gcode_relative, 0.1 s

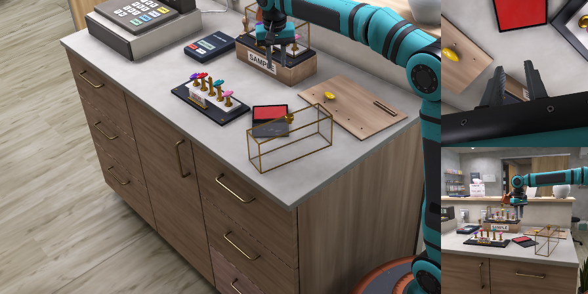R 645 296 1008, 0 1 -100, 18 98 1, 29. Base. Camera -875 661 1971, 77 -8 -63, -19 -98 -10

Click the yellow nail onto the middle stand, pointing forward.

G91 G1 X-2.1 Y-7.6 Z0.0 A0.1 B0.0 C-6.7 S28.7
